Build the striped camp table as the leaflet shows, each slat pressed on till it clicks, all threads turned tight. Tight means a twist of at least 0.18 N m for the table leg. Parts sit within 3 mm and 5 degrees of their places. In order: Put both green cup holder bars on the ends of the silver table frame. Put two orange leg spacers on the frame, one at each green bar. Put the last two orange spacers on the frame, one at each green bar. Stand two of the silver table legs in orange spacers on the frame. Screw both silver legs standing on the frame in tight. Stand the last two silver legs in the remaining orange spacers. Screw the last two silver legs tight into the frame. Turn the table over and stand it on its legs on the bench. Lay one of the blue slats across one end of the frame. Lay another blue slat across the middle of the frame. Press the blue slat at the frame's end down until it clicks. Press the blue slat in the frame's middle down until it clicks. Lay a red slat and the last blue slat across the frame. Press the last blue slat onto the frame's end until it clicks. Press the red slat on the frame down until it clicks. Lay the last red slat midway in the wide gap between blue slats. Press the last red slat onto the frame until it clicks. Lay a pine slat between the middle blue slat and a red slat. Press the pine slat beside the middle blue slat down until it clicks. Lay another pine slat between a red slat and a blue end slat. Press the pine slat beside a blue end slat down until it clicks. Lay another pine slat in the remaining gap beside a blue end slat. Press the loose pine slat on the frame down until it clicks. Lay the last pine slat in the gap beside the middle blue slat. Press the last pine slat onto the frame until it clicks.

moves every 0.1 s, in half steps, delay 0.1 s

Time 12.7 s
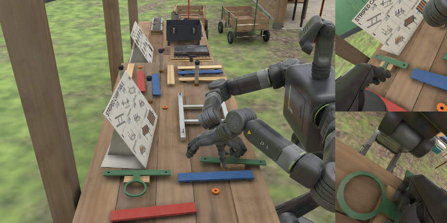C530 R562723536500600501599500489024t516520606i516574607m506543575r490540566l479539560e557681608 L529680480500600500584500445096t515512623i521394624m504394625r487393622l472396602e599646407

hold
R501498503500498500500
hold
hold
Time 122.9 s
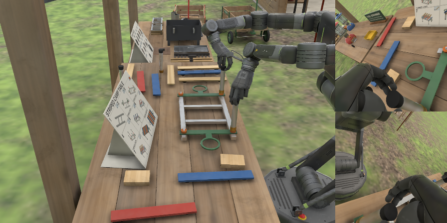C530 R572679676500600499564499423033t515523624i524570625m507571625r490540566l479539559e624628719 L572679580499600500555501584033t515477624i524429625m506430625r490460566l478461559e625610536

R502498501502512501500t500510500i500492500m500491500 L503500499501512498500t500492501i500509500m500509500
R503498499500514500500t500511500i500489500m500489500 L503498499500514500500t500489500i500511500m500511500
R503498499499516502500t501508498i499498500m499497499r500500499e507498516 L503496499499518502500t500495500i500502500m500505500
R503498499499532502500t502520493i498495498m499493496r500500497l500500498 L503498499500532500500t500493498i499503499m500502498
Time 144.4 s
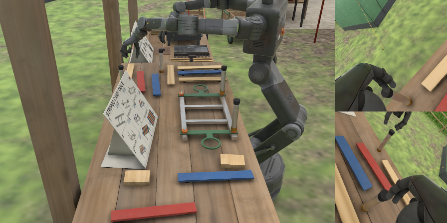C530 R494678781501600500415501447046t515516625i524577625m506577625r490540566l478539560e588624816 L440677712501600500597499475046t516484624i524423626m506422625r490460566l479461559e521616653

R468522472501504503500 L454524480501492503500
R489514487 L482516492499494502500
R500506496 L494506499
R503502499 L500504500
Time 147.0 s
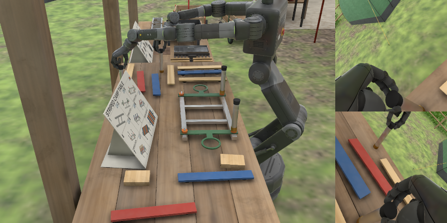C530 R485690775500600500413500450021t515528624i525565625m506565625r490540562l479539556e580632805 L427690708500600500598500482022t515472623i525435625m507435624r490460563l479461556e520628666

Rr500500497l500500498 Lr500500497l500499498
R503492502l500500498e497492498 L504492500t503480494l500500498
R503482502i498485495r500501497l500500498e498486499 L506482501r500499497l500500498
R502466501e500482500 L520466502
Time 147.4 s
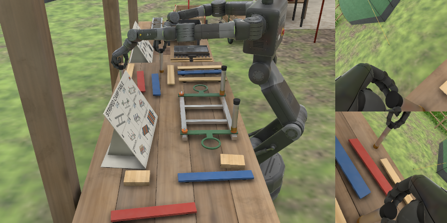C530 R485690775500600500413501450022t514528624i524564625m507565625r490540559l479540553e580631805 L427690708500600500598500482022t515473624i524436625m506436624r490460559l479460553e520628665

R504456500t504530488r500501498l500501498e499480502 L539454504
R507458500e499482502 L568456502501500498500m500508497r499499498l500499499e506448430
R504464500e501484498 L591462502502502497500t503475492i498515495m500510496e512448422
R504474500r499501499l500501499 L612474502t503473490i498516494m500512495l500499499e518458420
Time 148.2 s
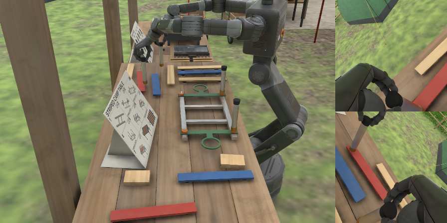C530 R485678775500600500413500450021t515528624i525565625m507565625r490542556l478541551e581625806 L464678708501600501598499481022t515472624i524436625m506436624r490457556l478458551e526611637

R503482502 L576484500499498502500
R502488501 L541492501497500501500
hold
hold
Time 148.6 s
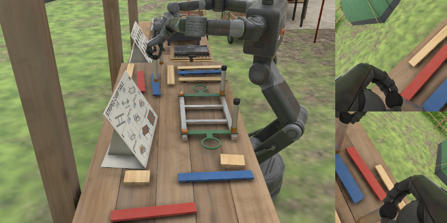C530 R485675775500600500413500450021t515528624i525565625m507565625r490543556l478541550e580624806 L478675708499600500598501482022t515472624i524436625m506436624r490457556l478458551e529609630

L502496501
Le499492506
B499503502
B496510508
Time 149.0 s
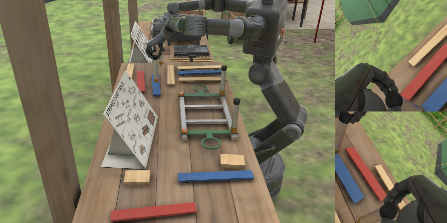C530 R485675775500600500413500450021t515528624i525565625m507565625r490543556l478541550e580623806 L478675708499600500598501482022t515472624i524436625m506436624r490457556l478458551e529609630

B492519516
B488528524
B484536531
B481543537
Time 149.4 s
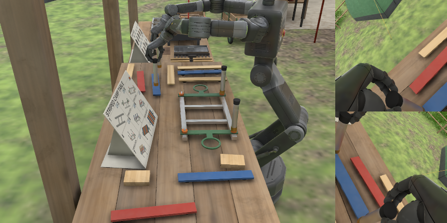C530 R481675757500600500416500446021t515528624i525565625m507565625r490543556l478541550e576623796 L478675690499600500599500487022t515472624i524436625m506436624r490457556l478458551e532608618

B478549542
B476553545
B474556548
B473557549
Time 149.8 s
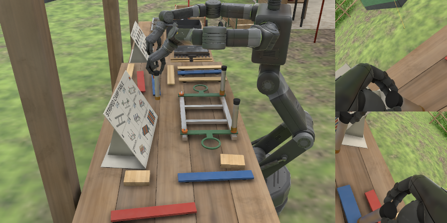C530 R476675713500600500424500435021t515528624i525565625m507565625r490543556l478541550e566623766 L482675646500600500600500501022t515472624i524436625m506436624r490457556l478458551e544608584

B473557549
Rt505529489i496483494 B474555548
B476552546
B478549543
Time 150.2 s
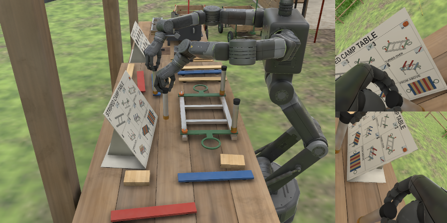C530 R479675662500600501435500424021t515528624i524565625m507565625r490543556l478541550e559623728 L494675596500600500599500516022t515472624i524436625m506436624r490457556l478458551e565608545

B480543537
B483538532
B487530525
B491522518
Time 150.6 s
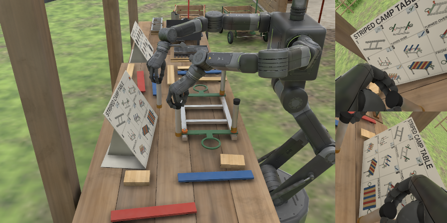C530 R485675625500600501443500418022t516528624i523565625m507564625r490543556l478541550e557623699 L508675562499600500597501526022t515472624i524436625m506436624r490457556l478458551e585608517

B495512511
hold
hold
hold
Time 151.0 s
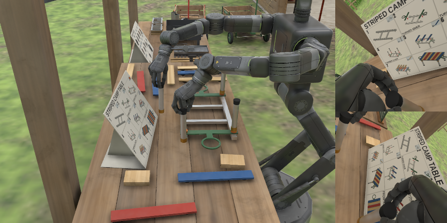C530 R487675617500600500445500416022t516528624i523565625m507564625r490543556l478541550e558624689 L511675554500600500596500529022t515472624i524436625m506436624r490457556l478458551e592608509

Rt502529489i498483494m499487495
hold
hold
hold
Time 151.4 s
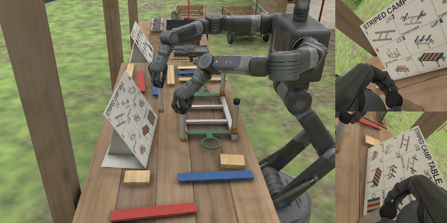C530 R487675617500600500445500416021t515528624i524565625m506565625r490543556l478541550e558623689 L511675554500600500596500529022t515472624i524436625m506436624r490457556l478458551e592608509

hold
hold
hold
R510490510500492500500 L499492509500492500500
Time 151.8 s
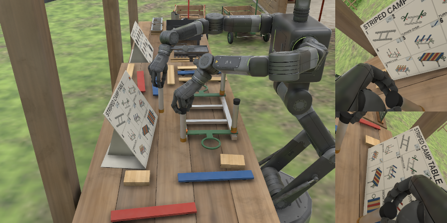C530 R487675617500600500445500416021t515528624i524565625m506565625r490543556l478541550e558623689 L511675555500600500596500529022t515472624i524436625m506436624r490457556l478458551e592608509

R520482521500480500500 L496488519500484500500
R538476547497462501500 L491488536500474500500
R552476574497448501500 L491492552498464499500
R558476596498440499500 L496496560498460499500
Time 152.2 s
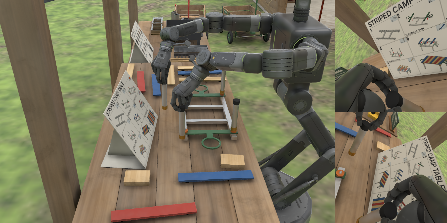C530 R492672624499600500463499407021t515528624i524565625m506565625r490543556l478541550e558624695 L509674559500600500590500543022t515472624i524436625m506436624r490457556l478458551e587607513

R561478606498436499500e518506570 L505498560500462500500e451490562
R559482610498436499500e520504562 L512500551500466500500e461490556
R555486610500436500500e520504553 L519498543500468500500
R550496614503436499500e517506539 L522496538500470500500
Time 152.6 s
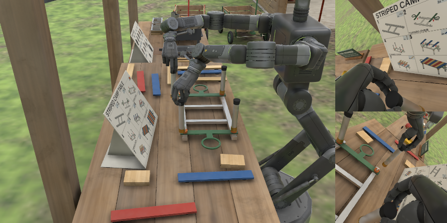C530 R504668647499600498509499400021t515528624i524565625m506565625r490543556l478541550e562625712 L510674572500600500575500566022t515472624i524436625m506436624r490457556l478458551e577605525

R546506614503436499500e513504530 L521496535500472500500
R538518602501440498500 L519498532500474500500
R532530585502446497500 L516504525500476500500
R521528556504460498500 L510502515500482500500
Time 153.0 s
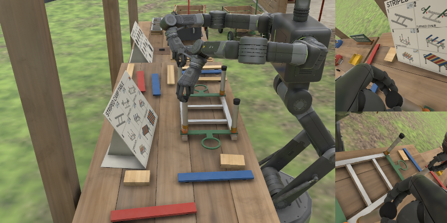C530 R513671669499600499552499414021t515528624i524565625m506565625r490543556l478541550e566627720 L514674579500600500560500580022t515472624i524436625m506436624r490457556l478458551e571604534

R512520528503474499500 L506504506500488500500
R507512511501486498500 L504502500500494500500
R505504503 L503500499
hold
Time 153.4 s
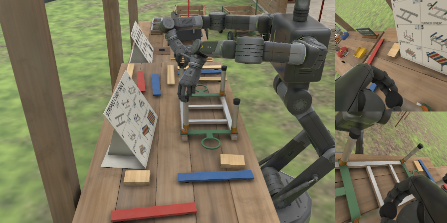C530 R515675676500600499565499424021t515528624i524565625m506565625r490543556l478541550e566629720 L515675581500600500553500585022t515472624i524436625m506436624r490457556l478458551e569605538

R503498499502500501500t502529489
hold
hold
hold
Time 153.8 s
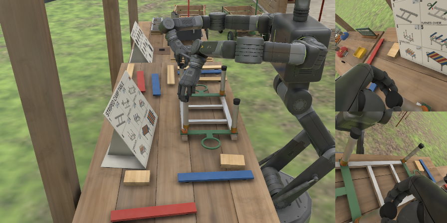C530 R515675676500600500566500425021t514528624i524565625m506565625r490543556l478541550e566629720 L515675581500600500553500585022t515472624i524436625m506436624r490457556l478458551e569605538

R503498499
L502498497
R502498497 L503500495
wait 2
L501498498
